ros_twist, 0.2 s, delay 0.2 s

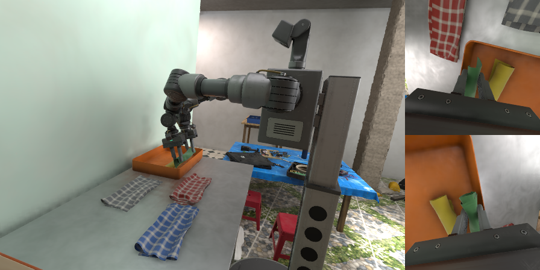R 562 -108 80, -31 -4 -95, -94 -14 31, 22. L 533 75 81, -30 -4 -95, 94 14 -30, 24. Base. Camera -19 984 452, 41 -88 -21, -89 -44 8

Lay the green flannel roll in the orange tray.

right_twist: {linear: {x: 0.006, y: 0.000, z: -0.039}, angular: {x: 0.00, y: 0.00, z: 0.00}}
right_gripper: {position: 0.019}
left_twist: {linear: {x: 0.005, y: 0.004, z: -0.034}, angular: {x: 0.00, y: 0.00, z: 0.00}}
left_gripper: {position: 0.021}
cmd_vel: {linear: {x: 0.000, y: 0.000}, angular: {z: 0.00}}
